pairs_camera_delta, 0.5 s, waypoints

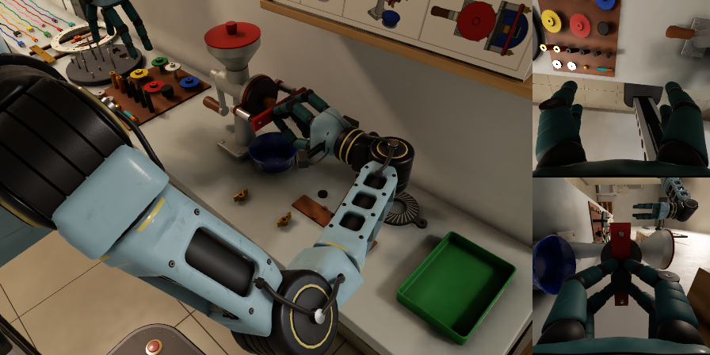R 37 -120 770, -69 -46 56, -8 -72 -69, 7, tips 19 -12 130, 19 11 130, -19 11 130, -19 -11 130. L -303 -286 877, 8 72 69, 76 40 -51, 112, tips 19 66 131, 19 -66 131, -19 -66 131, -19 66 131. Base. Camera 595, -8 -72 -69

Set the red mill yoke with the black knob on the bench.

R: position x=+6 y=+35 z=-11 rotation rx=-12.7 ry=+9.5 rz=-8.3 grip=-7 thumb thumb_x=+0 thumb_y=+12 thumb_z=-6 index index_x=+0 index_y=-21 index_z=-11 middle middle_x=+0 middle_y=-21 middle_z=-11 ring ring_x=+0 ring_y=+21 ring_z=-11 | L: position x=+0 y=+0 z=+0 rotation rx=+0.1 ry=+0.0 rz=+0.0 | base forward=+0 left=+0 turn_left=+0.0
